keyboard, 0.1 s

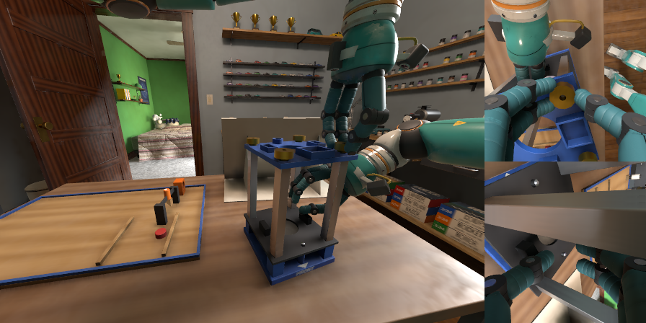R 127 187 307, -81 58 4, -58 -81 3, 22, tips 0 -20 146, 12 19 146, -12 19 146. L 162 46 252, 0 100 1, -3 1 -100, 17, tips 0 17 145, 12 -17 146, -12 -17 146. Base. Head 19 17. Camera 285, 0 30 96, 100 0 0

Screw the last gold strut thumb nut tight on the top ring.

R> z3 L> a1 e13 x15 index 0 -1 0 middle 0 -1 0
